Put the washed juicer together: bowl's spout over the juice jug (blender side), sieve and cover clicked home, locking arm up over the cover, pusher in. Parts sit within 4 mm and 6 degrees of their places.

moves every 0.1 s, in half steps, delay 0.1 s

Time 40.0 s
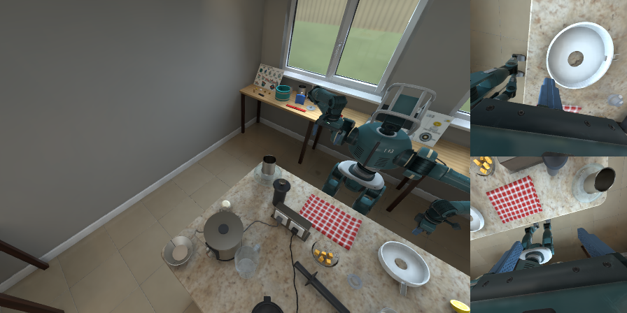C544 R617673459500600499431501572110e621643531 L722752362497600494428493431000e799700372

L527572482
L527572480500498500524
L523566483
L520554486500498500500
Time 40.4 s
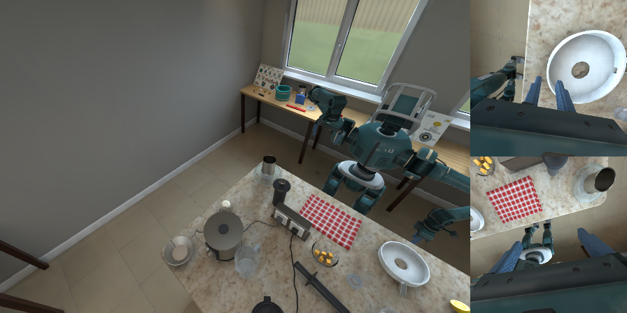C544 R617673459500600499431501572110e621643531 L728768358497600495429494430034e803703376

L511530492
L504510497
hold
hold
hold
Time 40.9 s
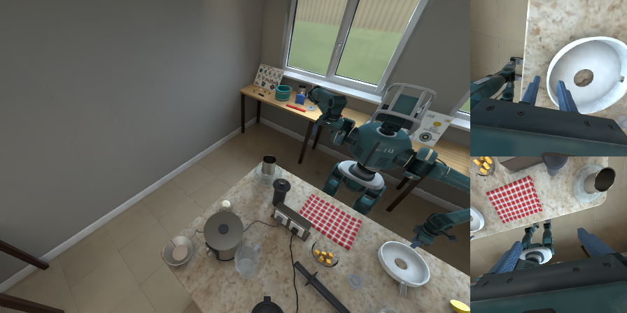C544 R617673460501600499431501572110e621643531 L729772357497600495429494430034e803703376

L500514500
L498528498498500500500
L498544498
L497552496
